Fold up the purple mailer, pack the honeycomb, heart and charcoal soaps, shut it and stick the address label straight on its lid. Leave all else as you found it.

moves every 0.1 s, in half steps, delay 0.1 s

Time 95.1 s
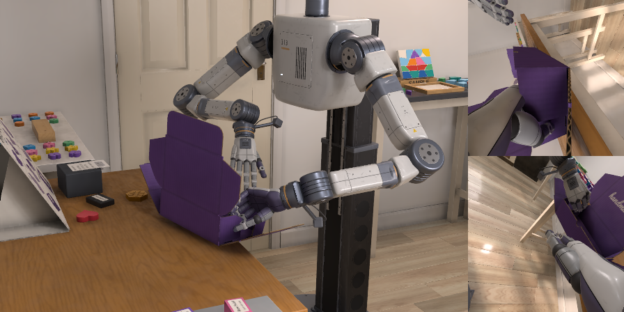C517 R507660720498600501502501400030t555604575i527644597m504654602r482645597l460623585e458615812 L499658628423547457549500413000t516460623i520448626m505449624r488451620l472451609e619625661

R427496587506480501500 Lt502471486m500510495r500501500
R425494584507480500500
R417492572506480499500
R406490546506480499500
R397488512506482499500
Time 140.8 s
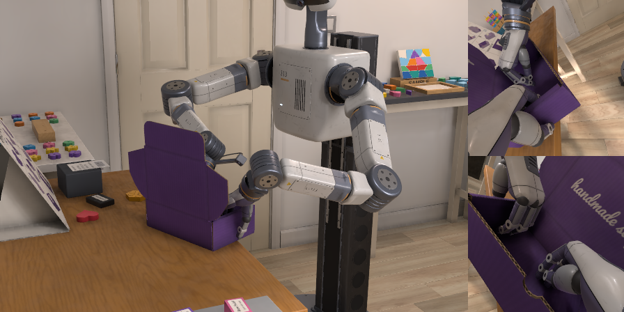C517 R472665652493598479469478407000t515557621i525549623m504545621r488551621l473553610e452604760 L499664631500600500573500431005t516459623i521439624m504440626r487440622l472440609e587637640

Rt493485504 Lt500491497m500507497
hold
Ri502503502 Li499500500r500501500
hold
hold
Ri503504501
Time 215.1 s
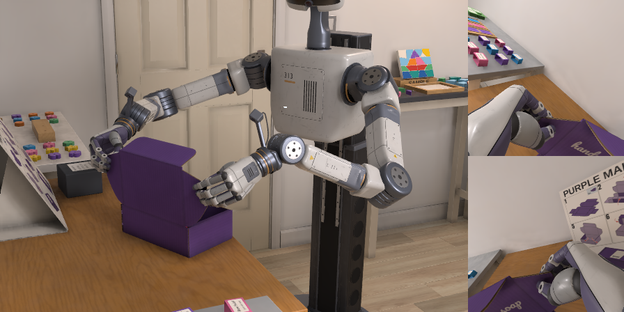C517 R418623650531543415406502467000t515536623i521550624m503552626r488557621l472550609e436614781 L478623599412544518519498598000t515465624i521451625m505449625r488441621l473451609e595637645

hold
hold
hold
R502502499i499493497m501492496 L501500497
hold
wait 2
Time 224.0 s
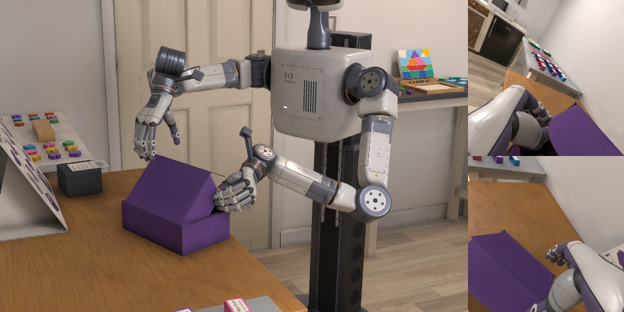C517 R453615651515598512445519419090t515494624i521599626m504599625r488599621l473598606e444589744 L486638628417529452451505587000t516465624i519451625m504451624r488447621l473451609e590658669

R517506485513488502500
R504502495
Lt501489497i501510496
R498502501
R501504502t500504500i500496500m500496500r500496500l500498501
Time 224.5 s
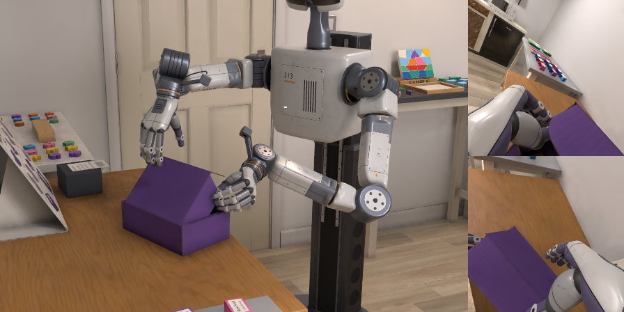C517 R456616648513597521451525417090t515494624i521599626m504599625r488599621l473598606e450587737 L486638628417529452451505587000t516465624i521451625m504451624r488447621l473451609e590658669

R501516509500504500500t500506501i500498500m500499500
R502528518498506501500t500503500i500497500m500497500e485514521
R503538524498508501500t500505500e481516526
R505538523498508501500t500499500i500501500m500499500e482520525 Lt500492498i498508497e503496493
R505540523498508501500t500499500i500499500m500499500 Lt500497499i499503499
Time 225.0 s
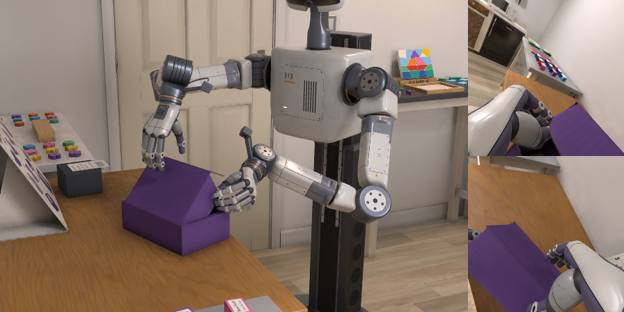C517 R457621651513597520447524418080t515501625i521595626m504596625r488595621l473596607e447589740 L487639628417529452451505587000t517465624i523450625m504451624r488447621l473451609e590658669

R504536521498508501500t500501500i500496500m500496500r500497500l500498501 Lt500501500i500499500m500499500r500499500l500499500
R502528515495506503500t500505500i500499500m500499500 Lt500503500i501494501m500496500r500496500l500496500
R501516506491502505500t500502500m500498500 Lt500505500i501492501m500494500r500494500l500495500
R499510503489500509500t500503500i500498500r500496500l500496501 Lt499509499i501483500m500487501r500490500l499486500
R499510503491500508500t500505501i500495501 L501500502t499505500i499483499
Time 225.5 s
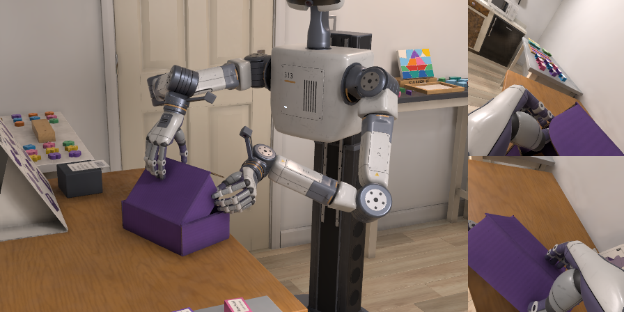C517 R458627655511598515443518420077t515502625i521595625m504593625r488592621l473594607e444594745 L487639628417529452451505587008t517470624i523447627m504446624r488442621l473447609e590657668

R498508501493500504500m500499500 L515502517t499500500i498490498m500492501r500495501l500493500
Rt500505500i500494500m500497500r500497500l500498501 L533504534t499498500i499498499l500494500
R500504500 L543504547t499498500l500496500
R501504502501500502500 L543502544499502498500t499494500i500504500m500504500r500505500l500505500e539510509
R500506500496500505500t500504500i499495500m500498500l500498500 L534500524493512493500i499504500r500506500l500505500
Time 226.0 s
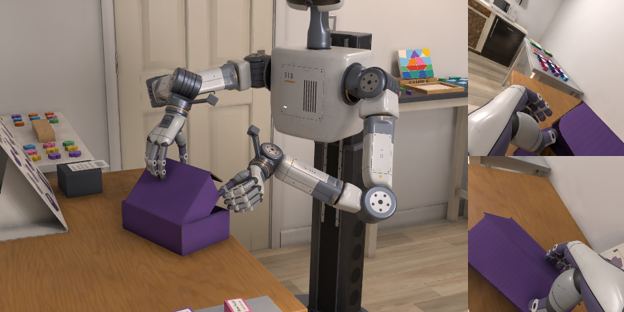C517 R457628654508599510443513419071t515506625i522592625m504591625r488587621l473589609e443595748 L493639635417529452451505587021t515471624i522435625m504436625r488435622l472433609e594660671

R500508500491500508500 L523498503488522484500t500495500i499504500m500504500r500506500l500505500
R500508500489500509500t500505500i499494501m500497500r499497500l499498500 L516498488485528479500t500496500i500504500m500504500r500506500l500505500
R499508503486500508500t500506500i500494501m500497500 L515496486484530477500t500496500i500504500m500504500r500506500l500505500
R498510501486500508500i500494500m500497500r500497500l500498500 L515494486485530479500t500496500i500504500m500504500r500506500l500505500
R499512503487500510500 L515494486485530479500t500496500i500505500m500504500l500505500e562448448
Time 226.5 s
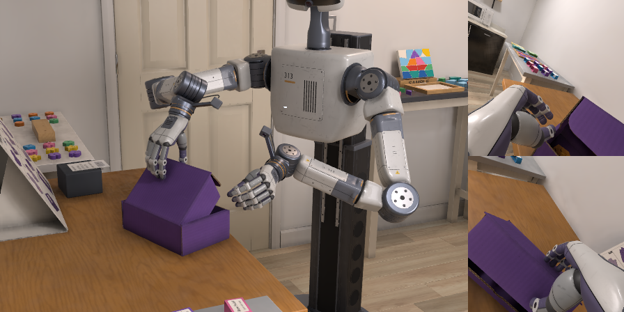C517 R457629654501600501442502418065t515509625i521589626m504588625r487584621l472586609e442597750 L498639635414537465471521593006t515464624i521442625m504443625r488446622l472443609e607655664

R501512502486500511500t501505500i499494500m500497500r500498500l500498500 L514494484485530479500t500496500i500505500m500504500
R502514503484500512500t501505500i499494500r500497500l500498500 L513494483485530476500t500495500i500505500m500504500l500502500
R502516503482500513500t501505500m500497500l500498500 L511494484485530476500t500499500i500501500m499500500
R502516503481500514500t501506500i500495500m500497500r500497500l500497500 L510492482484530477500t500494498i500503499m500501500
R499516503481500514500i500495500e493514523 L508494483485530479500t501490496i500506498m500503499
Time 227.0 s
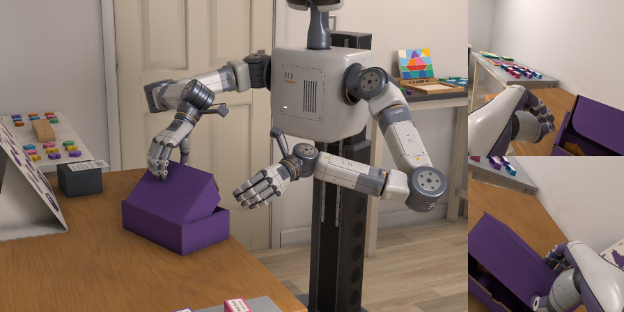C517 R457632655491599488443485419057t515512625i521585625m504584625r488581621l473583609e440601755 L501638632415550481500536593000t515459625i521447626m504447625r488449622l472447609e621642653

R502516503481500512500t501506500i500495500m500497500r500497500l500497500 L507494481486528481500t501487495i499508497
R501512502488500507500i500494500m500497500r500497500 L504494488492518486500t500497499i499503499m500501500
Rt501505500m500497500r500497500l500497500 L503498493496508493500
Rt501506499r500497500 L500500500
Rt501505500m500498500l500498500 Li500503499
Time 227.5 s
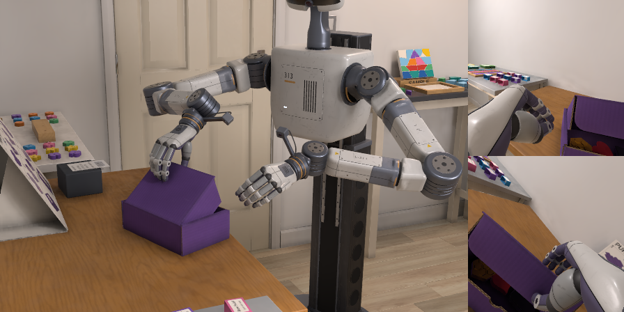C517 R457634655485596478444473421051t515515625i521582626m504580625r488577621l473578609e439604759 L503637630419558490519542589000t514457624i521447625m504449625r488449622l472447609e628631647

Rt501503500
Rt502501500i500497500
R501508502498500504500t501501500i500499500m500499500 L500500496497506495500
R503516505489500509500t500501500i500501500m500501500 L501496490493516488500
R508524509482500513500t500499500i500502500m500502500r500502500l500502500 L504492483487526482500
R507528512479500515500i500501500 L505492481485530479500
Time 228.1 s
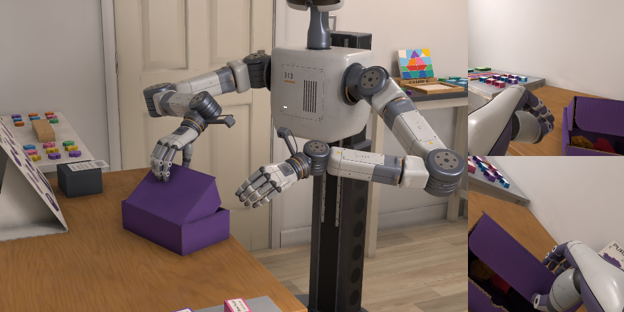C517 R458635655481595473446468423052t515515625i521582626m504581625r488575621l473577609e439605759 L503637629422562493527544586000t514457624i521447626m504449625r488449622l472447609e629628645

R506526510484500512500t500501500i500499500m500499500r500501500l500501500 L504492479484530477500
R504522507490500506500m500499500r500499500 L502492480484530477500
R503518505t500505500r500500501l499501500 L503492482484530477500
R503518505498502501500t500509499i499496500m500498500r500499500 L503492482486530478500
R502518503 L502490480486530478500
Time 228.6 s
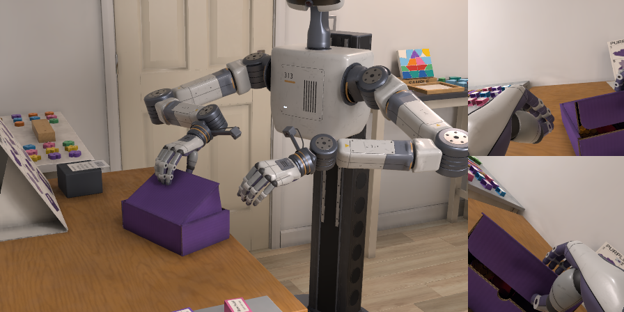C517 R459639657475590464448456427054t515514625i521584626m504582625r487578622l473579609e439611764 L504635625434575502555547569000t514457624i521447626m504449625r488449622l472447609e633613640

R501516502t500507499m500497499 L500490481485530479500
R501514502502500499500m500496499 L501492483484530477500
R501514502503500498500i500496500 L501492483484530477500e485438483
R500510504509500495500t500502500i500498500m500498500 L501492483484530477500e483438484
R502506511516500488500t500499500i500501500m500500501r500501500 L501492483485530479500e480448486
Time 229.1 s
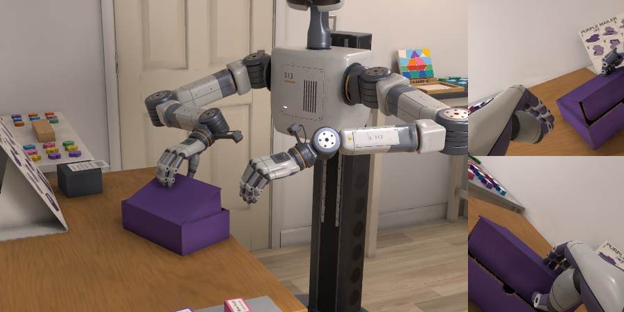C517 R460642658475590464448456427051t515517624i521583626m504582625r487577621l472580609e440613764 L505634621451587506578541546000t514457624i521447626m504449625r488449622l472447609e631599635

R502502515523500484500t500497500i500503500m500502500r500503500l500502500e494476494 L501492483486530478500e477464489
R503500517526500482500t500496500i500504500m500503500r500505500l500505500e495472491 L499492484485530476500
R505502516523500484500t500498500i500501500m500500499r500502500l500503500e498478492 L499492487484530477500
R505510511516500488500t500497500i500502500m500501500r500503500l500503500e500492496 L499494487484530477500
R504516507512500493500t500495500i500502500r500506500l500506500 L501492486485530479500
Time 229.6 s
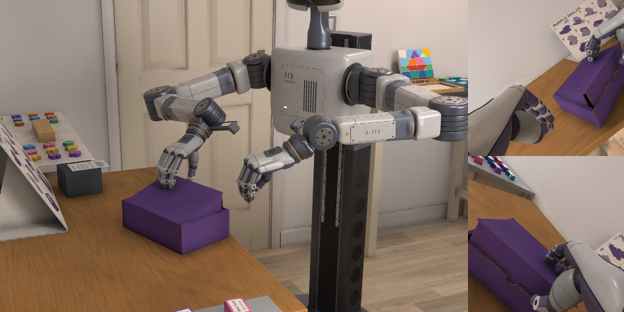C517 R462642662486597480444476421061t515512624i521588626m504588625r487581621l472584609e439608763 L506632616469595505593529520000t514457624i521447626m504449625r488449622l472447609e625590633

R505518504510500494500l500505500 L499492484485530479500
R504520502509500495500 L500494488487524482500t501498499i500502499
R503522501507500496500
R500524500505500497500t500499500i500499500m499497500 L501498497498504497500t501497499i500503499
R501522502505500497500i500496500
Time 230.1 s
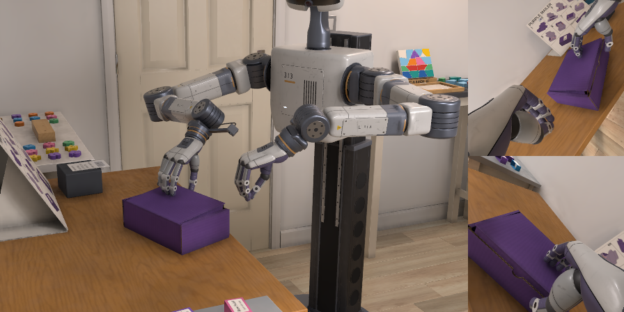C517 R463646663490599486443483419067t515508624i521590626m504590625r487587621l472589609e439609762 L507631614483598500598517500000t515457624i521447625m504449625r488449622l472447609e618588631

R501518502m499497500 L500500500
R500512500503500498500
Rm500496500
R500506500
hold
Rm500495501
hold
R500500500500500500500t500506500i500494500m500492500r500494500l500495500
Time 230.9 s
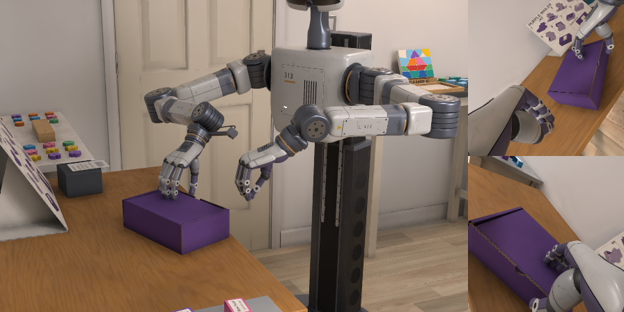C517 R463648663491599488443485419066t515507624i521586626m504590625r487587621l472589609e440610761 L507631614483598500598517500000t515457624i521447625m504449625r488449622l472447609e618588631

R499468506490498506500t500512500i500488500m500487500r500488500l500489500
R493434516480496513500t500511500i500488500r500488500l500489500e484478531
R476424538471494518500t500510500i500490500m500488500r500490500l500490500e474476568
R455444560471494518500t500502500m500495500r500495500l500496500
R439472577471494518500t500502500i500497500m500495500r500497500l500497500
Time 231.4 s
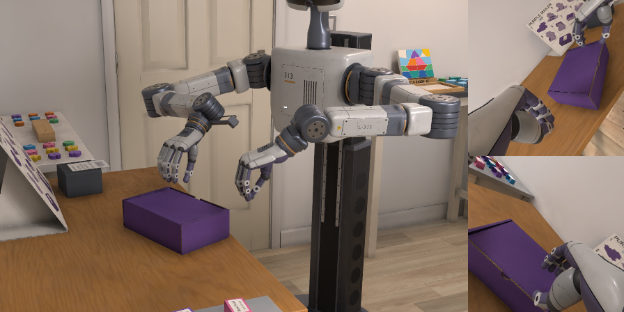C517 R460637667483595474447470421037t515520625i521572626m504574625r487572621l473575610e437607767 L507631614483598500598517500000t515457624i521447625m504449625r488449622l472447609e618588631

R432490580471494518500t500499500m500499500
R430502581471494518500t500505499i500497499m500498499e500502645
R436502575474494518500t500503500i500499500m500498500e508496636
R459502551482496513500t500504500i500498500e509492588
R483500522491498505500t500499500i500501500m500501500e507498538
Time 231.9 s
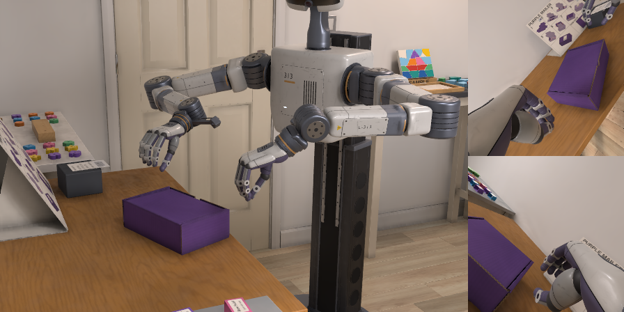C517 R443635685472583452458444428031t515523624i521569625m504570625r487571621l473573610e435607800 L507631614483598500598517500000t515457624i521447625m504449625r488449622l472447609e618588631

Rt499500500m501500500
R501502497
Rm500499500
R490504522496504505500t500502500i500499500r500497500l500497500
R468508559488512512500t501507499i500497500m500499500
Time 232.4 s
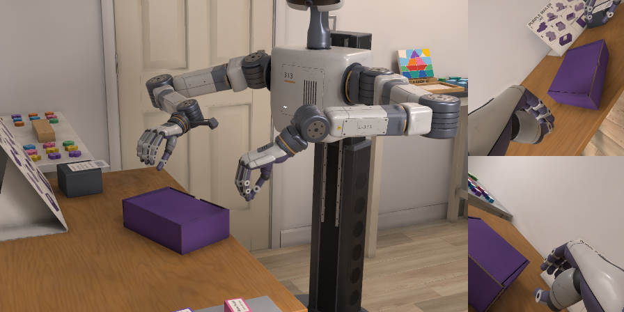C517 R442635686471582450458443429031t515524624i521569625m504570625r487571621l473573610e435607805 L507631614483598500598517500000t515457624i521447625m504449625r488449622l472447609e618588631

R452514593481520519500t500502500i500499500 L500500500
R446516606478522521500t500506499i500498500m500498500
R447514605478522521500t499500500i500499500m500499500
R444514604478522521500t500505499i500497500m500498500
R445516602478524521500t500497501i500501500
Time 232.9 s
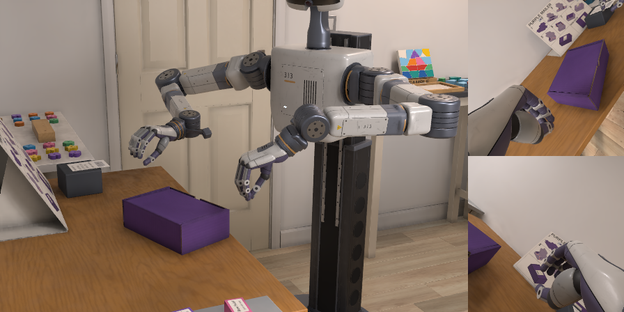C517 R430637708451567445458426447023t515529624i521567625m504568625r487568621l473570610e442606825 L507631614483598500598517500000t515457624i521447625m504449625r488449622l472447609e618588631

R443518603479524523500i500501500
R444520600479522523500
R441522599479522523500
R442536585479522520500e504502502
R442558562479524520500
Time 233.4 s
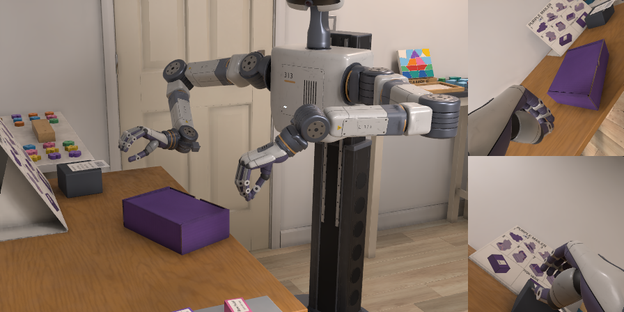C517 R415641733430546445465411470025t515527625i521567625m504567625r487568621l473570610e448600838 L507631614483598500598517500000t515457624i521447625m504449625r488449622l472447609e618588631

R455560534483518518500
R478540514
hold
R502498499500502500500
hold
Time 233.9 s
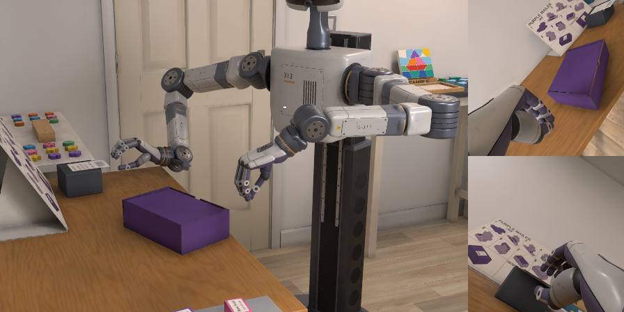C517 R408650740421534449471406481025t515527625i521567625m504567625r487568621l473570610e447606834 L507631614483598500598517500000t515457624i521447625m504449625r488449622l472447609e618588631

R499500498
R496502498
R485500491
R473498483500502500500
R466500479500504500500
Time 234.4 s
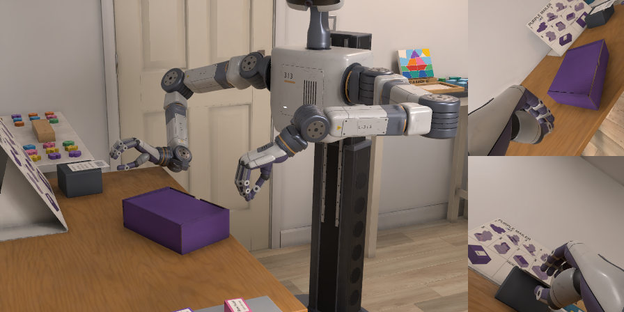C517 R406650739421534449471406482025t515527625i521567625m504567625r487568621l473570610e447607834 L507631614483598500598517500000t515457624i521447625m504449625r488449622l472447609e618588631

R465500477
R464500475500504500500
R466500479
R479500485
hold
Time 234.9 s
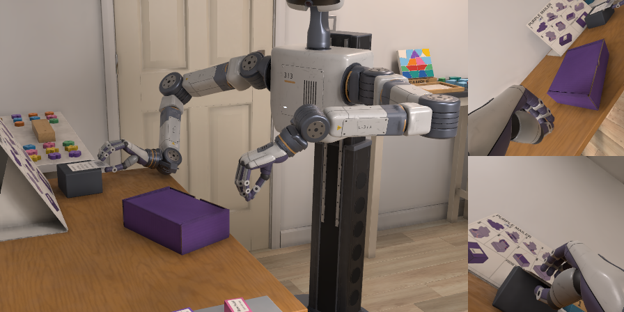C517 R398650733419534451471406483025t515527625i521567625m504567625r487568621l473570610e445610829 L507631614483598500598517500000t515457624i521447625m504449625r488449622l472447609e618588631

hold
Rt500506500i500496500m500495500r500496500l500495500
hold
Rt500506500i500496500m500495500r500495500l500494500
Rt500505500i500496500m500495500r500496500l500494500
Rt500505500i500496500m500495500r500496500l500494500
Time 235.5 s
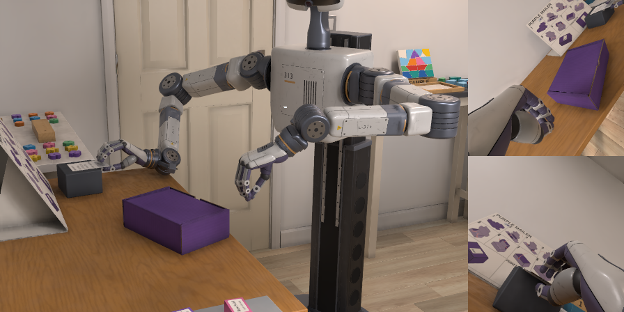C517 R397650733419534451471406482015t515532625i521563625m504562625r487564621l473565610e445610829 L507631614483598500598517500000t515457624i521447625m504449625r488449622l472447609e618588631

Rt500505500i500496500m500495500r500495500l500494500
Rt500505500i500495500m500495500r500495500l500494500
Rt500505500i500495500m500495500r500495500l500494500
Rt500505500i500495500m500495500r500495500
Rt500502500i500495500m500500499r500495500
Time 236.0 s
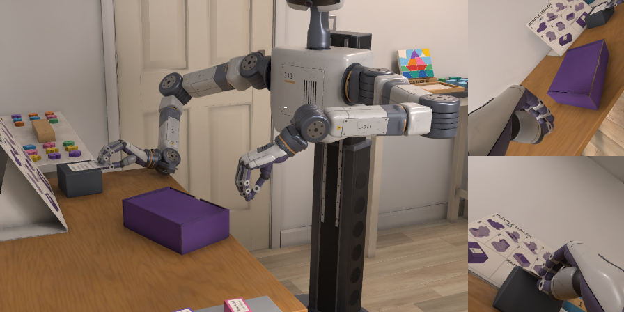C517 R397650733420534451471406482001t515539625i521556625m504555626r487556621l472555610e445610829 L507631614483598500598517500000t515457624i521447625m504449625r488449622l472447609e618588631

Rt500503499i500498500m500498499r500494500l500497499
Rt501508497i500498499m500497499
Rt501512496i499497498m500496499r500498499l500498500
Rt501514495i499495498m500496498r501497499
hold
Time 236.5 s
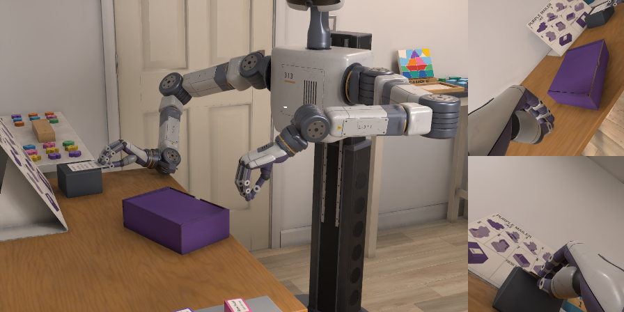C517 R397649733419534451471406482000t515541625i521554625m504554626r487552622l472551609e445610829 L507631614483598500598517500000t515457624i521447625m504449625r488449622l472447609e618588631

Rm500495498r501496498l500499500
Ri500495498
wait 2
R501496502t501511496m501496498r501497499 L487506498501514502500
R502490503t501510496i500496498 L475510497499528503500
R508482505t501509497 L465514496500536504500
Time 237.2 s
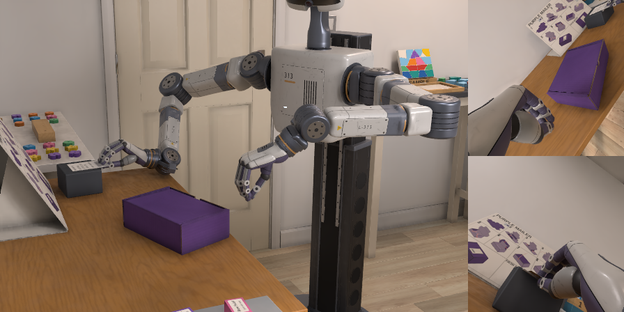C517 R397649733419534451471406482000t515542625i521554625m504554626r487552622l473550609e445610829 L506631614482598500598518498000t515457624i521447625m504449625r488449622l472447609e618589631

R513474506 L466512498500536504500
R521462511t500507498i499496499m500497499r500498499 L467512499503536505500
R523450511t500505498i499496499m500498499 L466512498501538506500
R522434510t500504499i499497499r500501500 L465514496501538506500
R520420509 L466514495500536504500e428512502
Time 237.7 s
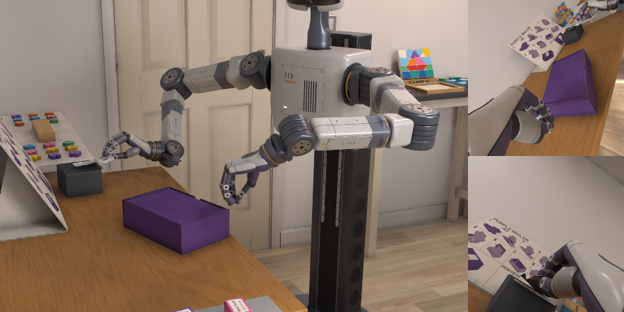C517 R401642735419534452471406482000t515543624i521554625m504553625r488549621l473550609e446605833 L498634613480598508592522468000t515457624i521447625m504449625r488449622l472447609e604595629

R510404505m500499500 L466512495502536503500
R504398495 L467512497500534504500
R517430463500498500500 L477510500500522504500
R540472431500494500500
R558498408500492500500
